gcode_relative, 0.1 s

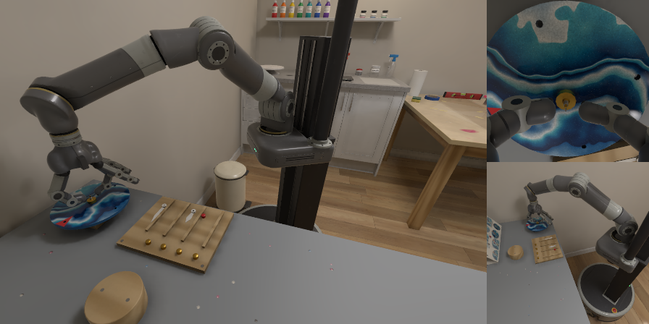R 699 243 66, 0 0 -100, -78 -63 0, 22, tips 0 -25 158, 30 126 155, 0 21 159, -30 119 162. Base. Camera 387 836 486, -20 -84 -50, -98 22 1

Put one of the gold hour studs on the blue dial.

G91 G1 X-0.4 Y-0.6 Z0.9 A0.0 B0.0 C0.0 S23.9
M100 (ring) 0.0 1.3 -0.2
